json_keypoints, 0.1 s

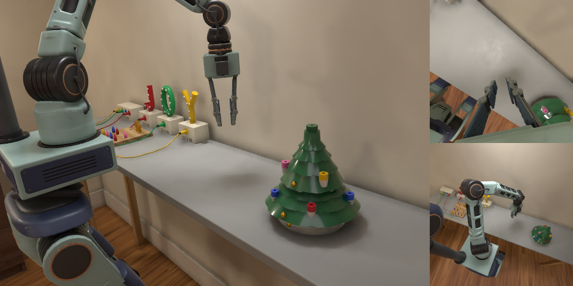R 424 -139 174, 1 -1 -100, 79 -61 1, 27. Base. Camera -198 -901 438, 57 76 -32, 78 -62 -8
{"arm": {"points": [423.2, -138.0, 293.9, 405.5, -124.4, 173.8, 442.4, -152.8, 174.1]}, "base": [0.0, 0.0, 0.000]}

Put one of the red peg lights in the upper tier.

{"arm": {"points": [412.4, -85.0, 288.9, 393.0, -74.1, 168.8, 433.4, -97.1, 169.1]}}
